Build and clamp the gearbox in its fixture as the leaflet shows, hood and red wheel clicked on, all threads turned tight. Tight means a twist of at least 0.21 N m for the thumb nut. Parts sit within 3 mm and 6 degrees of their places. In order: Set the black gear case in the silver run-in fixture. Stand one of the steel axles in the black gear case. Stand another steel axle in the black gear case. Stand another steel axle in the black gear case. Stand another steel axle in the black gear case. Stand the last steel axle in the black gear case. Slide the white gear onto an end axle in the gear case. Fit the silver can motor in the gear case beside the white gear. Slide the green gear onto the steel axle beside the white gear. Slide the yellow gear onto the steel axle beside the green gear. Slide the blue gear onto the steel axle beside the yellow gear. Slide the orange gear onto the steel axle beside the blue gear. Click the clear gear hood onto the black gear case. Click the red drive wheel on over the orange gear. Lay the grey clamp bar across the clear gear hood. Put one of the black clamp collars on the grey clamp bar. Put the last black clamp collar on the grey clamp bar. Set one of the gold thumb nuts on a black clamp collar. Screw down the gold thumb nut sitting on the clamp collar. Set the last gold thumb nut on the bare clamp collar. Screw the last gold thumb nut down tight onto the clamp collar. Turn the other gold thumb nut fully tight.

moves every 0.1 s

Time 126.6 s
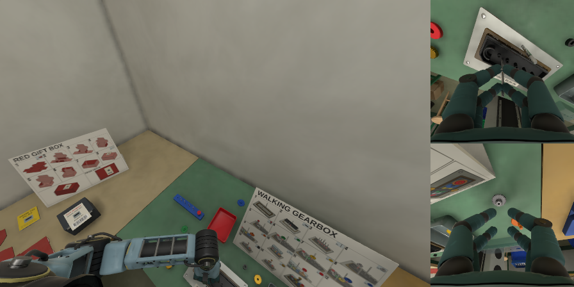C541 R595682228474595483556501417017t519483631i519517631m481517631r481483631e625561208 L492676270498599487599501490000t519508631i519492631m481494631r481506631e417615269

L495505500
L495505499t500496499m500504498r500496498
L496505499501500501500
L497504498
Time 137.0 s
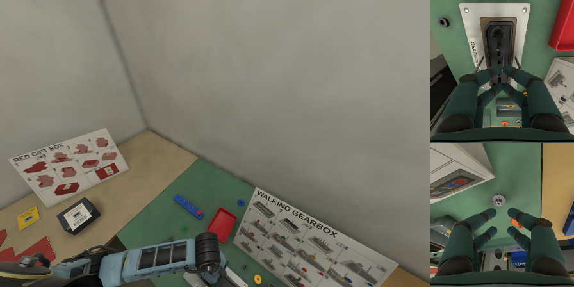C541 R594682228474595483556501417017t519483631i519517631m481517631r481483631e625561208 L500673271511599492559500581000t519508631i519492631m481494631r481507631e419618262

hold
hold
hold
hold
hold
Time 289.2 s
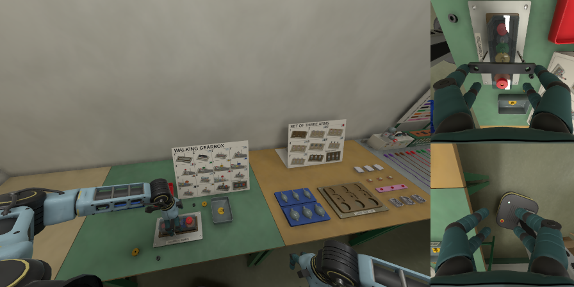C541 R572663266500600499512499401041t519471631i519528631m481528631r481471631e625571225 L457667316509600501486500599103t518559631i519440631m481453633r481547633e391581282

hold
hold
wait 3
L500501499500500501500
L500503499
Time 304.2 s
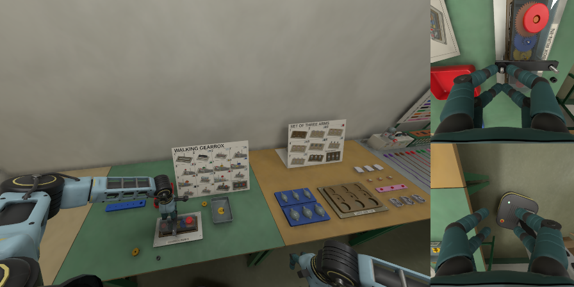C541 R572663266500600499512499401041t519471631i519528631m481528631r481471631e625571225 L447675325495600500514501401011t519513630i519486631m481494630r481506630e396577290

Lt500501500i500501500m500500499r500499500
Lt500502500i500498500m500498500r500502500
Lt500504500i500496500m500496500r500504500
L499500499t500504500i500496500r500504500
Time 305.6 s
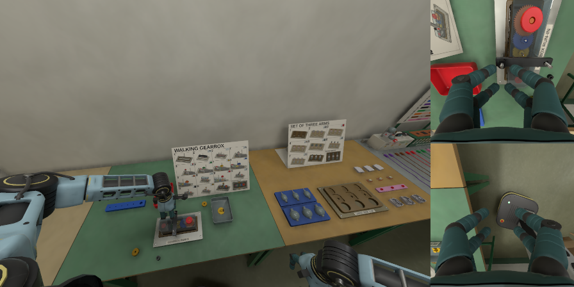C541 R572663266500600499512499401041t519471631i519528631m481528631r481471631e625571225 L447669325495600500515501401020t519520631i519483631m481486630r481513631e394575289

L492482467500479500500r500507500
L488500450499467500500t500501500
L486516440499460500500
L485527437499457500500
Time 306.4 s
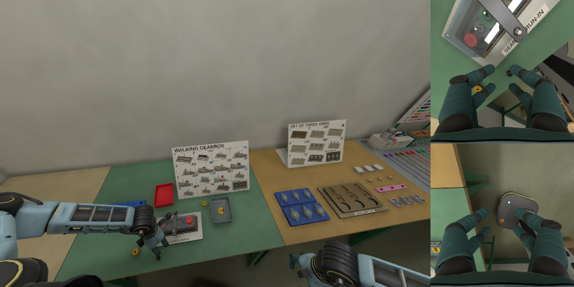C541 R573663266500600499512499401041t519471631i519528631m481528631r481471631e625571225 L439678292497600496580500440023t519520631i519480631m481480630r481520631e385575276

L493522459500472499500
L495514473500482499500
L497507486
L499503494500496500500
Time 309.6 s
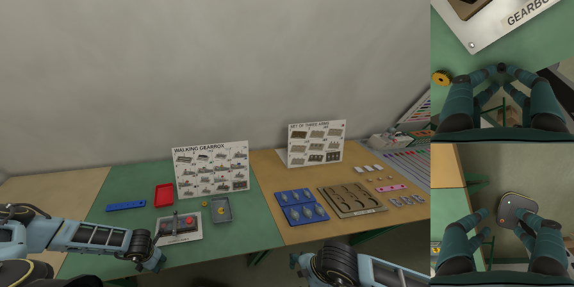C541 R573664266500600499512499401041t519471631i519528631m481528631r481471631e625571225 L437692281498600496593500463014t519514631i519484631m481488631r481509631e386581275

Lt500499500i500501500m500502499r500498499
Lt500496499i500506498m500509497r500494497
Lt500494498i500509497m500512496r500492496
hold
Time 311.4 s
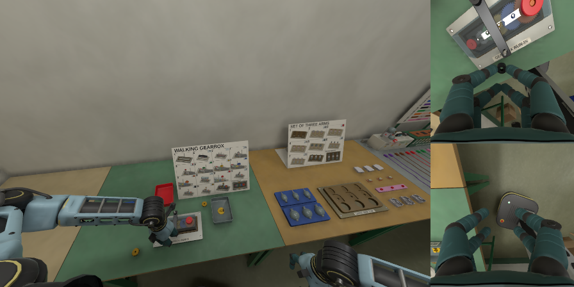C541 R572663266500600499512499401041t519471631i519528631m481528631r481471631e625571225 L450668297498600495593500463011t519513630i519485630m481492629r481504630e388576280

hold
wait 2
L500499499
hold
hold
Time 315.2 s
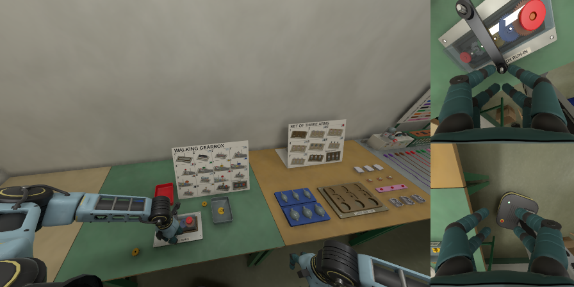C541 R573663266500600499512499401041t519471631i519528631m481528631r481471631e625571225 L453675301498600495593500463019t519517630i519481630m481488629r481508630e392580284

Li500502500m500495501r500509501
Lt500501500i500501500m500495501r500508501
Lt500501501i500501501m500497501
L500498500m500498501
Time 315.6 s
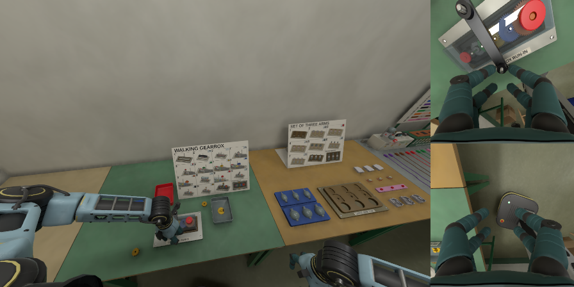C541 R573663266500600499512499401041t519471631i519528631m481528631r481471631e625571225 L453675301498600495593500463019t519517630i519482630m481484630r481516631e392580284

L500492499
L500485501500501500500t500506500i500494500m500493500r500507500
L504476506500506500500t500509500i500491500m500490500r500510500
L509472515500513500500
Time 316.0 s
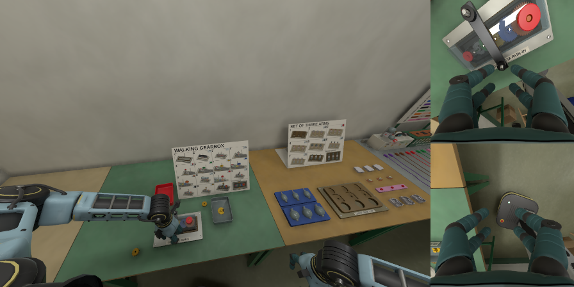C541 R573663266500600499512499401041t519471631i519528631m481528631r481471631e625571225 L453671301498600495592500462028t519523631i519478631m481478631r481522631e391578284

L518479529500525500500m500495500
L526490542500536500500
L533500551500543500500
L536504556500546500500
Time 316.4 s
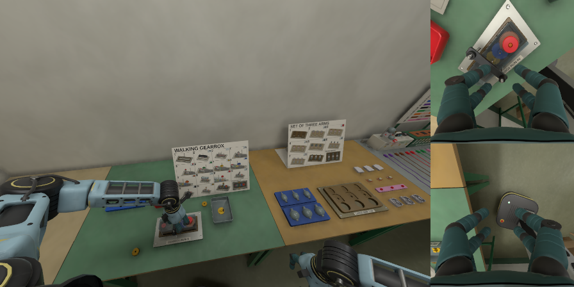C541 R573663266500600499512499401041t519471631i519528631m481528631r481471631e625571225 L460667313496600496574500433037t519527631i519473631m481473631r481527631e398578291

L537506557500547500500
L537508558501547500500
L537512556501546499500
L535517552501542499500
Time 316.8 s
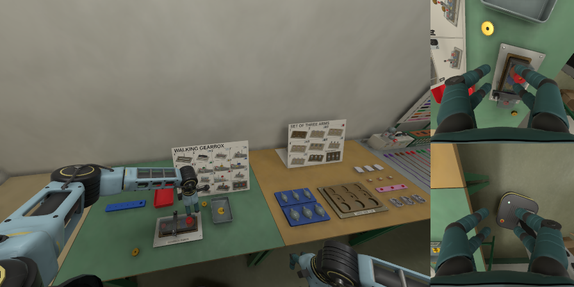C541 R572663266500600499512499401041t519471631i519528631m481528631r481471631e625571225 L472670332494600497530499405037t519527631i519473631m481473631r481527631e414581301

L528526541501534499500
L520533530502524499500
L511534516502514500500
L504529507
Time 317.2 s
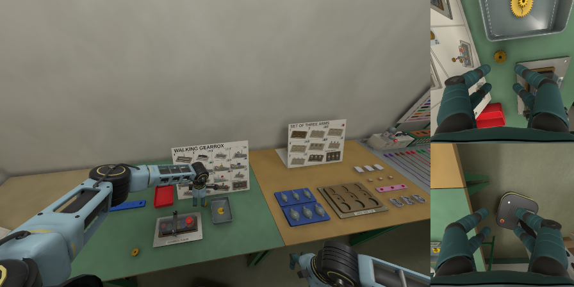C541 R572663266500600499512499401041t519471631i519528631m481528631r481471631e625571224 L480679343494600499499499400037t519527631i519473631m481473631r481527631e429586304

L500519502
hold
hold
hold
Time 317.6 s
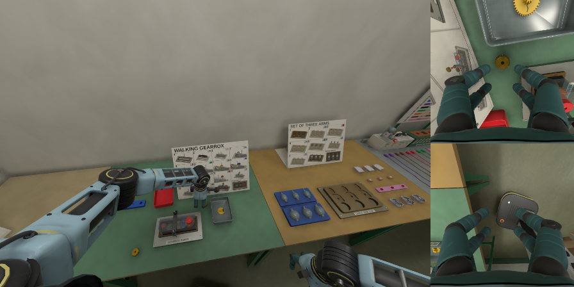C541 R572663266500600499512499401041t519471631i519528631m481528631r481471631e625571225 L480684344494600500497500400037t519527631i519473631m481473631r481527631e432589303

L499500499
hold
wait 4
L499503499500500499500
L499508499
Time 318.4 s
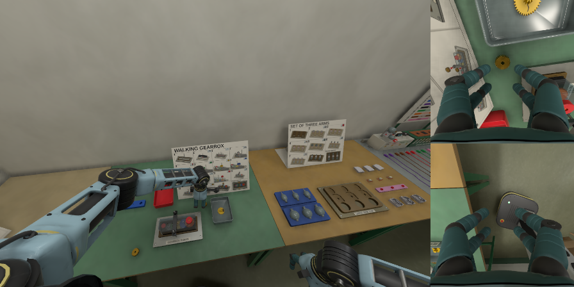C541 R572663266500600499512499401041t519471631i519528631m481528631r481471631e625571225 L480684344494600500497500400037t519527631i519473631m481473631r481527631e432589303

L499514499
L499517499
L499517499
L499513499
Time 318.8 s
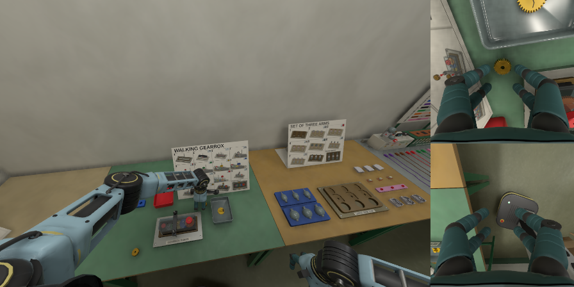C541 R572663266500600499512499401041t519471631i519528631m481528631r481471631e625571225 L480690344495600500497500400037t519527631i519473631m481473631r481527631e435591302

L499508499
hold
L499501499
L499500499
Lt500494500i500506500m500506500r500495500
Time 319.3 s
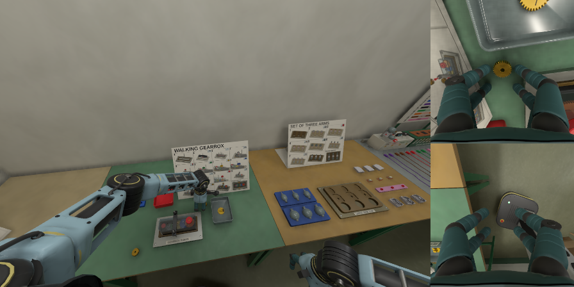C541 R572663266500600499512499401041t519471631i519528631m481528631r481471631e625571225 L480691344495600500497500400037t519527631i519473631m481473631r481527631e436592302

Lt500488500i500512500m500512500r500489500
Lt500488500i500512500m500512500r500489500
Lt500497500i500505500m500510500r500489500
Lt500497498i500505498m500501499r500499499
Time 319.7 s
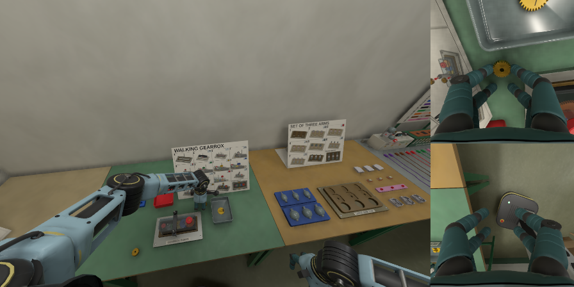C541 R572663266500600499512500401041t519471631i519528631m481528631r481471631e625571225 L480691344495600500497500400024t519520632i519479632m481483631r481518631e436592302

Lt500494497i500511496m500504498r500497498
Lt500490496i500515494m500507496r500494496
Lt500491497
Lt500490497i500516495m500506498r500493498
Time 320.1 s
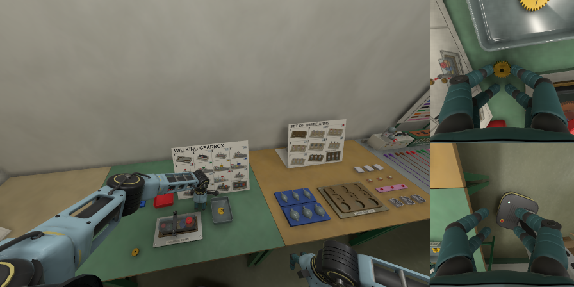C541 R572663266500600499512499401041t519471631i519528631m481528631r481471631e625571225 L480691344495600500497500400023t519519631i519480631m481489628r481512628e436592302

Lr500496499
Lr500498500
hold
hold
L499493499
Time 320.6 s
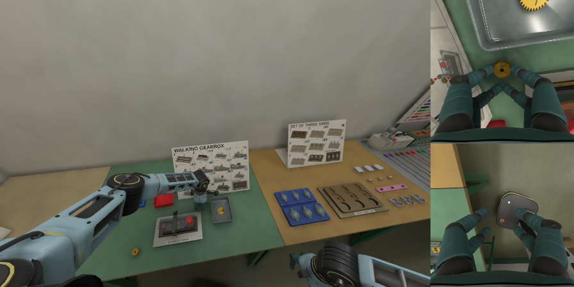C541 R572663266500600499512499401041t519471631i519528631m481528631r481471631e625571225 L480691344495600500497500400023t519519631i519480631m481493627r481508627e436592302

L498486498
L492474494500495500500
L484466487500488500500
L472462480500479500500
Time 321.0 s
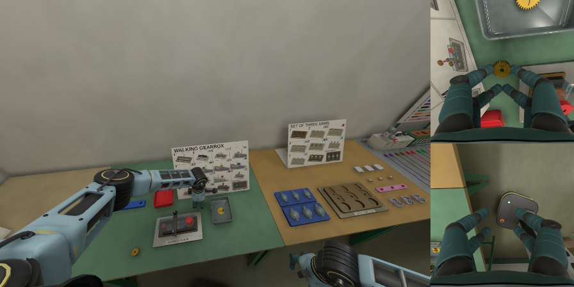C541 R572663266500600499512499401041t519471631i519528631m481528631r481471631e624571225 L477683342495600500504501400023t519519631i519480632m481493627r481508627e429589303

L462462472499471500500
L456464467499466500500
L453466464499463500500
L451467463499461500500
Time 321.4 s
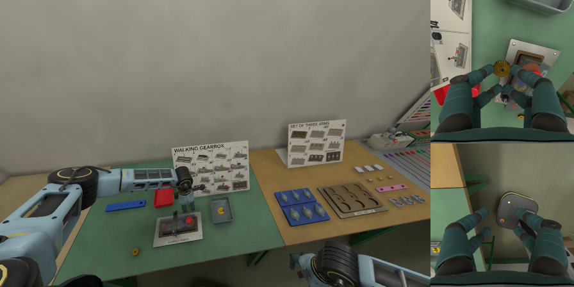C541 R572663266500600499512499401041t519471631i519528631m481528631r481471631e625571225 L464672332496600499540501408023t519519631i519480632m481493627r481508627e410582299

L452469463499460500500
L454476465499461500500
L459485468498465500500
L469498476498474500500
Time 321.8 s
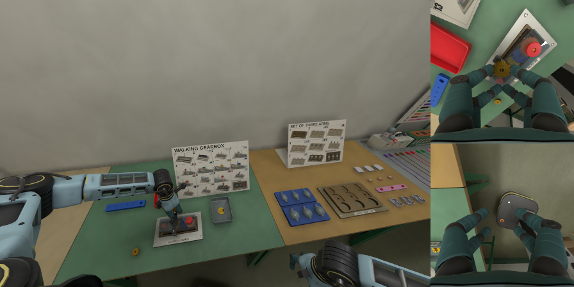C541 R573663266500600499512499401041t519471631i519528631m481528631r481471631e625571225 L450665321497600497574500432023t519519631i519480632m481493627r481508627e394575289

L481507485499484500500
L491508493
hold
hold
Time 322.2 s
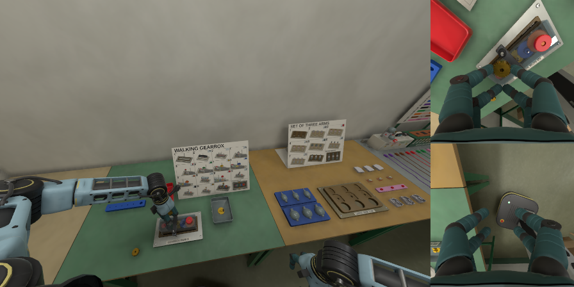C541 R573663266500600499512499401041t519471631i519528631m481528631r481471631e625571225 L446667319498600496580500440023t519519631i519480632m481493627r481508627e391575285

L500500499
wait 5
L500500500
L502501501
L503501502
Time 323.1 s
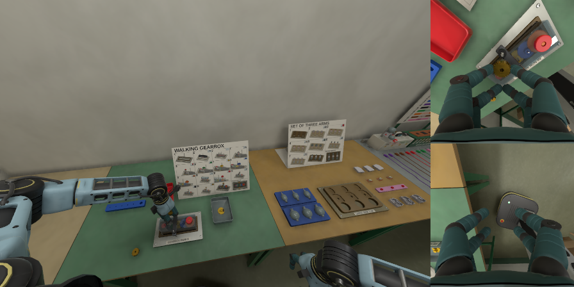C541 R573663266500600499512499401041t519471631i519528631m481528631r481471631e625571225 L446667319497600496580500440023t519519631i519480632m481493627r481508627e391575286

L504502503500500501500
L504502504e506500507
L504502504
L504502504i500517494
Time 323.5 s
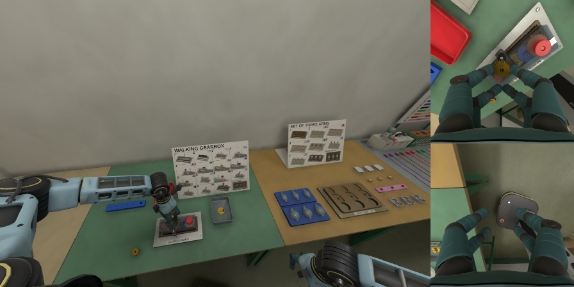C541 R573663266500600499512499401041t519471631i519528631m481528631r481471631e625571225 L448668320497600496580500440023t519519631i519480632m481493627r481508627e393575287

L503502504
L503502503
L502503502
L501503500
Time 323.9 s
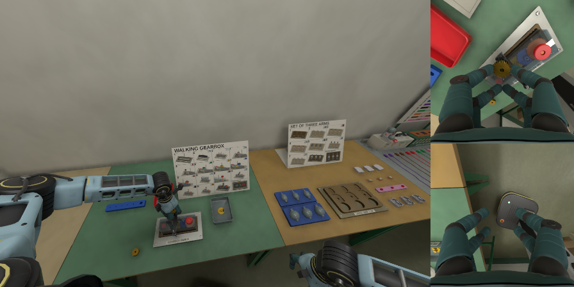C541 R572664266500600499512499401041t519471631i519528631m481528631r481471631e625571225 L449669322497600496580500440023t519519631i519480632m481493627r481508627e394576289

L500503499
L499503499
L499503499
L499504499
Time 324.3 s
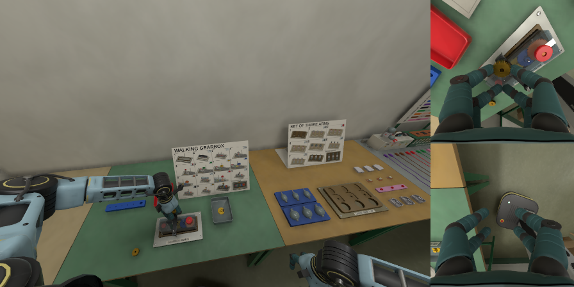C541 R572664266500600499512499401041t519471631i519528631m481528631r481471631e625571225 L449670322497600496580500440023t519519631i519480632m481493627r481508627e395577289

L500504499
L500504499
hold
hold
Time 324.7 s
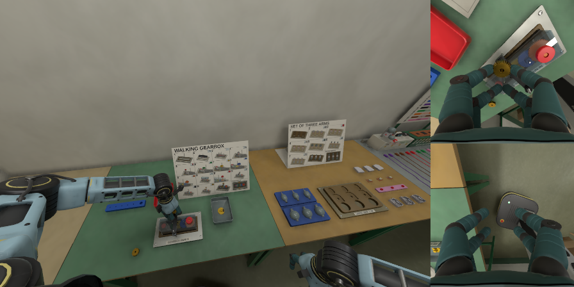C541 R573664266500600499512499401041t519471631i519528631m481528631r481471631e625571225 L449671322497600496580500440022t519519631i519480632m481493627r481508627e395577289

L500499499
hold
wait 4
L500500499500503500500
L498500500500516500500t500486496i500524490m500507497r500493497
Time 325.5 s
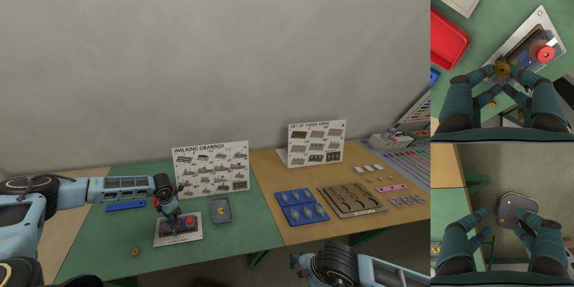C541 R573664266500600499512499401041t519471631i519528631m481528631r481471631e625571225 L449671322496600496580500440023t519519631i519480632m481493627r481508627e395577289

L496500502500533500500t500483494i500529486m500512494r500488494
L495500505500549500500m500512494
L495500507500559500500i500528487m500509495r500491495
L496499508500564500500t500485495i500526488m500508496r500492496
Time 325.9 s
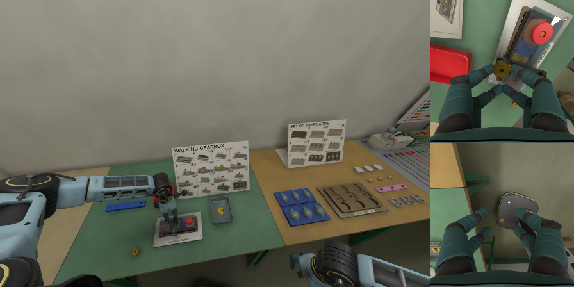C541 R573664266500600499512499401041t519471631i519528631m481528631r481471631e625571225 L447672323495600498545500411022t519519631i519480631m481495627r481506627e395576289

L498499509500566500500i500525489m500507496r500493496
L500499509500567500500t500486495m500506496
L502499509500566500500i500524489r500494497
L503500508500563500500m500506497e505494507
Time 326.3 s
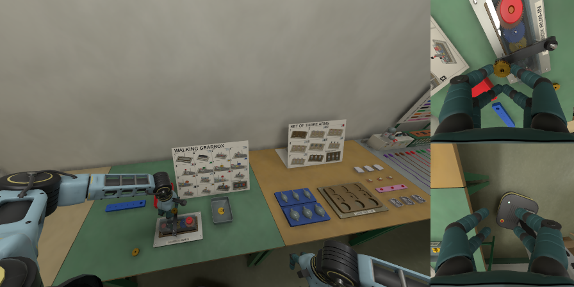C541 R573664266500600499512499401041t519471631i519528631m481528631r481471631e625571225 L447671327495600502473500404022t519519631i519480631m481494626r481506627e396575290

L504499506500556500500
L503499504500539500500t500485495i500525489m500507497r500493497
hold
hold
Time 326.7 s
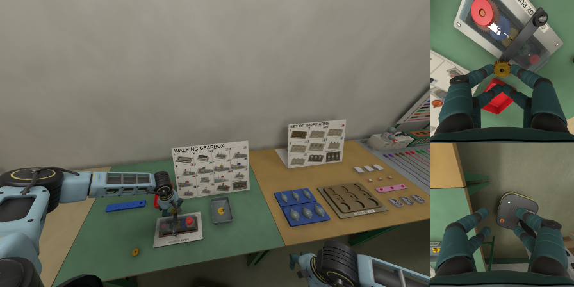C541 R572664266500600499512499401041t519471631i519528631m481528631r481471631e625571225 L448672329496600504430500429022t519519631i519480631m481494627r481506627e397574292

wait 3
L500500499500501500500t500493498i500513496m500503499r500497499
L500500498500499500500t500499500i500499500m500500499r500500499
L498500496500483500500t500502500i500498500m500498500r500502500
L497500494501463500500t500504500i500496500m500496500r500504500
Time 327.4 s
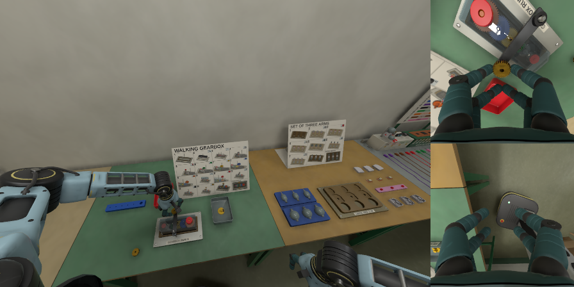C541 R573664266500600499512499401041t519471631i519528631m481528631r481471631e625571225 L448672329496600504431500427025t519520632i519478632m481493627r481508627e397574292

L496500491501445500500t500507500i500494500m500488502r500511502
L496499490500435501500i500494499m500486503r500513503
L498499489500430500500t500502499i500498499m500487503r500512503
L500499488500428500500m500491502r500509502
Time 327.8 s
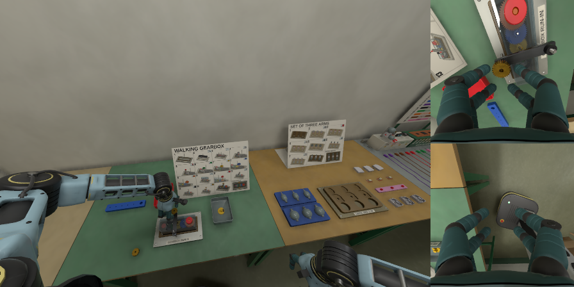C541 R572664266500600499512499401041t519471631i519528631m481528631r481471631e625571225 L447672326494600501481500402037t519526632i519473631m481482629r481518629e396576290

L503500489501428500500i500502500
L505500490501427500500m500497501r500504501e500505498
L507500491500427500500e500504499
L508500492500427500500
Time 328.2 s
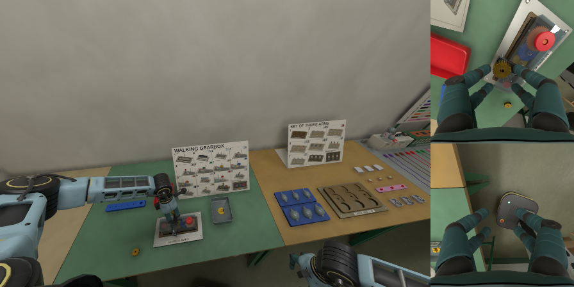C541 R573664266500600499512499401041t519471631i519528631m481528631r481471631e625571225 L448672323496600497566501425034t519525631i519474631m481475631r481525631e395577289

L509499493500427500500
L510499496500427500500
L510500498500427500500
L511500500500427500500
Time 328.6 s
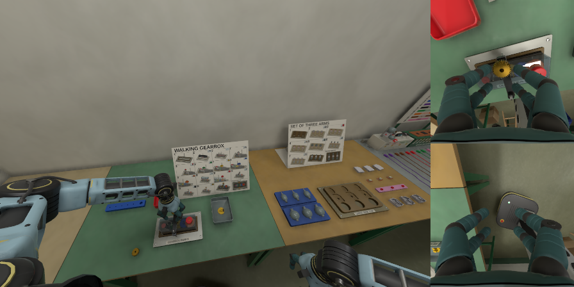C541 R573663266500600499512499401041t519471631i519528631m481528631r481471631e625571225 L451671321499600495600501498034t519525631i519475631m481475631r481525631e395579288

L510500502501427500500
L509499505501427500500
L508500506501427500500e503506499
L506500507500427500500e503505500
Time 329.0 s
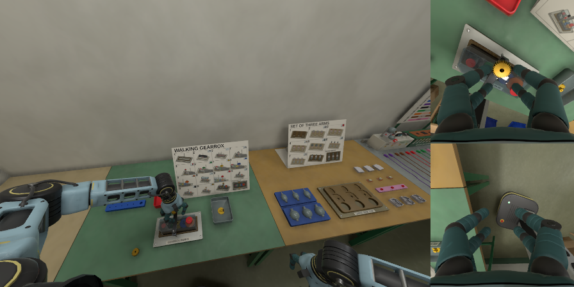C541 R572663266500600499512499401041t519471631i519528631m481528631r481471631e625571225 L455671323503600496570500572034t519525631i519475631m481475631r481525631e396582287

L505500509500428500500
L503499510500428500500
L500499510500427500500
L498499510501427500500
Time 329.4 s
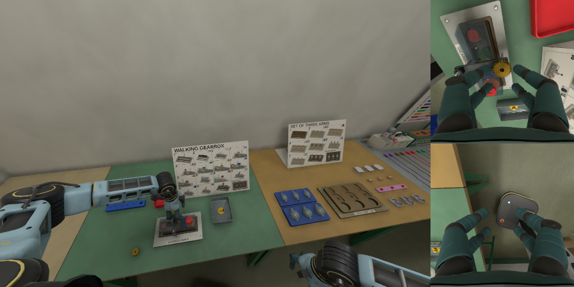C541 R572663266500600499512499401041t519471631i519528631m481528631r481471631e625571225 L456671326505600499506500600034t519525631i519475631m481475631r481525631e396583287

L495500509501427500500
L494500508501427500500t500495500i500505500m500505500r500494500
L492500507501427500500t500490500i500510500r500490500e500504497
L491500505500428500500t500494500i500504500m500505500r500495500
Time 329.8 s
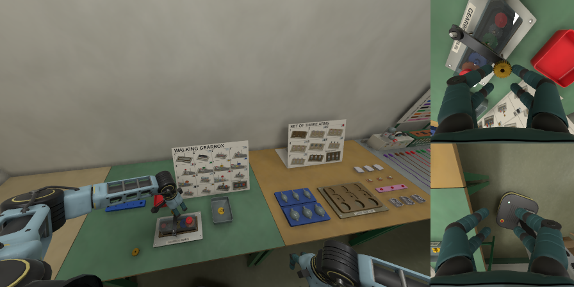C541 R573663266500600499512499401041t519471631i519528631m481528631r481471631e625571225 L454672329503600504424500565026t519521631i519479631m481478631r481521631e396586285

L490499503500432500500t500502500m500505500r500495500
L491500501500438500500i500499500m500505500r500497500
L494499500501456500500t500493498i500510497m500508497r500492497
L496500500501478500500t500480493i500528488m500524488r500475488
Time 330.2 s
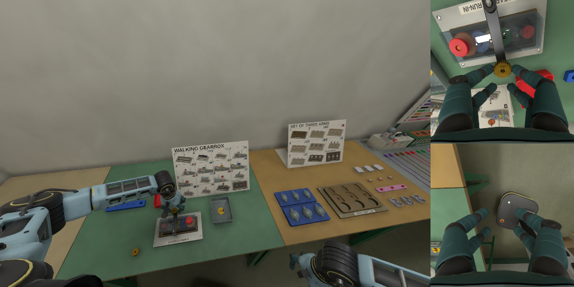C541 R572663266500600499512499401041t519471631i519528631m481528631r481471631e625571225 L452672330500600505400500506027t519522631i519479631m481483631r481516631e396587284

L501500499500508500500t500470486i500541475m500536476r500463475
L505499499500534500500t500469484i500543471m500532477r500467476
L508499497500554500500t500471485i500542473m500526482r500474481
L510499496500565500500t500473487i500540475m500524484r500476483
